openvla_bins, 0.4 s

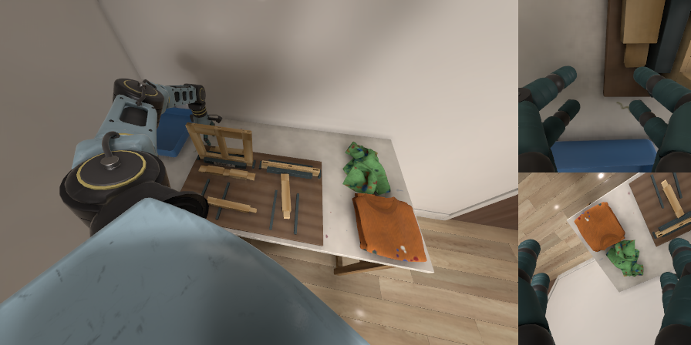R 355 -56 92, 0 56 83, -76 -54 36, 112, tips 19 -66 131, 19 66 131, -19 66 131, -19 -66 131. L -249 -166 834, 0 61 79, -14 78 -61, 50, tips 19 34 131, 19 -33 131, -19 -33 131, -19 33 131. Base. Head 41 56. Camera 661, 0 -56 -83

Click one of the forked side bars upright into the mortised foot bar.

128 128 128 128 128 128 255 128 128 128 128 128 128 128 128 128 128 128 128 120 129 128 128 128 128 116 128 128 128 128 128 128 128 128 128 128 128 128 128 128 128 128 128
